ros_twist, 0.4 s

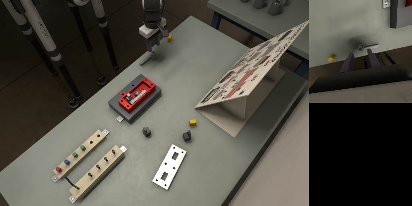R 526 128 88, 0 0 -100, -3 -100 0, 40. Base. Camera 1019 -389 823, -35 36 -87, 74 67 -2

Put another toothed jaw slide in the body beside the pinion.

twist: {linear: {x: 0.002, y: -0.001, z: -0.093}, angular: {x: 0.00, y: 0.00, z: 0.00}}
gripper: {position: 0.040}
cmd_vel: {linear: {x: 0.000, y: 0.000}, angular: {z: 0.000}}
